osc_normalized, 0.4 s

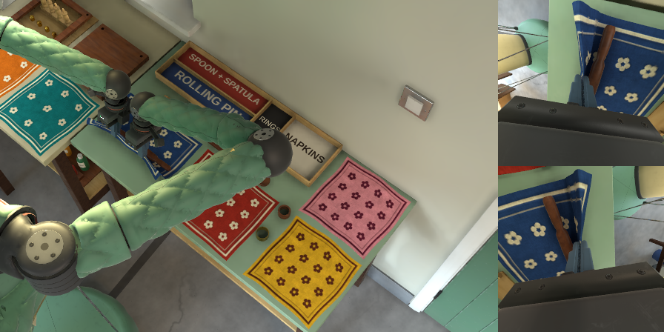R 588 -102 59, -25 6 -97, -93 25 25, 2. L 619 15 59, -25 7 -97, 93 -25 -26, 2. Base. Camera -161 -813 1809, 43 19 -88, 42 -91 0

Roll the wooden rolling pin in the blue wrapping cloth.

[0.123, -0.034, -0.008, 0.069, 0.259, 0.001, 1.00, 0.129, -0.036, -0.009, 0.061, 0.255, 0.000, 1.00, 0.000, 0.000, 0.000]
